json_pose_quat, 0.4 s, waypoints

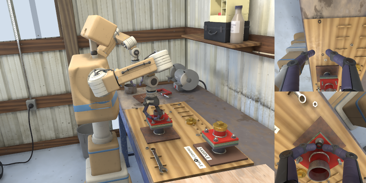R 302 -104 141, 0 0 -100, -70 71 0, 13, tips 0 -18 131, 0 12 129. L 300 296 242, 0 0 -100, 100 0 0, 27, tips 0 22 146, 0 -21 147. Base. Camera -5 -1338 740, 17 93 -32, 98 -20 -7
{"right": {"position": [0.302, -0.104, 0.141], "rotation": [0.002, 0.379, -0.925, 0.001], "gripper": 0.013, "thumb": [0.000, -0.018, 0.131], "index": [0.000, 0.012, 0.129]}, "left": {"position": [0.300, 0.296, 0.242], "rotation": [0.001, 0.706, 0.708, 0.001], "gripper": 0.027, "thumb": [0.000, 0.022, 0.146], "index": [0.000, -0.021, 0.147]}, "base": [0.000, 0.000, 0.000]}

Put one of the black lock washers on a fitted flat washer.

{"right": {"position": [0.301, -0.104, 0.132], "gripper": 0.000, "thumb": [0.000, -0.011, 0.127], "index": [0.000, 0.005, 0.125]}, "left": {"position": [0.300, 0.297, 0.241], "index": [0.000, -0.022, 0.146]}}
